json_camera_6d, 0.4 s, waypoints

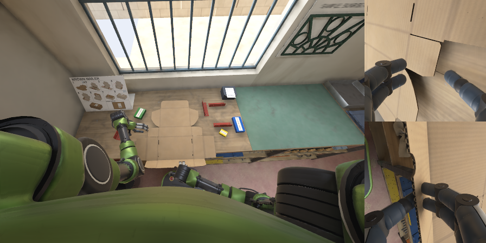R -2 307 862, -3 -15 99, -4 -99 -15, 0, tips 0 -12 144, 12 2 145, -12 2 145. L -295 68 943, 67 32 67, -74 36 57, 50, tips 0 34 146, 12 -33 146, -12 -33 146. Base. Camera 948, 0 -47 -88
{"right": {"position": [-0.002, 0.307, 0.862], "rotation": [-0.999, 0.046, -0.024, -0.042, -0.987, -0.152], "gripper": 0.000, "thumb": [0.000, -0.012, 0.144], "index": [0.012, 0.002, 0.145], "middle": [-0.012, 0.002, 0.145]}, "left": {"position": [-0.295, 0.068, 0.943], "rotation": [0.056, 0.877, -0.478, -0.738, 0.359, 0.572], "gripper": 0.050, "thumb": [0.000, 0.034, 0.146], "index": [0.012, -0.033, 0.146], "middle": [-0.012, -0.033, 0.146]}, "base": [0.000, 0.000, 0.000]}

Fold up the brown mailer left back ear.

{"right": {"position": [-0.001, 0.308, 0.864], "rotation": [-0.999, 0.048, -0.021, -0.044, -0.988, -0.149], "gripper": 0.000, "thumb": [0.000, 0.010, 0.132], "index": [0.012, -0.017, 0.135], "middle": [-0.012, -0.016, 0.135]}, "left": {"position": [-0.262, 0.092, 0.980], "rotation": [0.057, 0.878, -0.476, -0.739, 0.358, 0.571], "gripper": 0.050, "thumb": [0.000, 0.035, 0.146], "index": [0.012, -0.033, 0.146], "middle": [-0.012, -0.033, 0.146]}, "base": [0.000, 0.000, 0.001]}
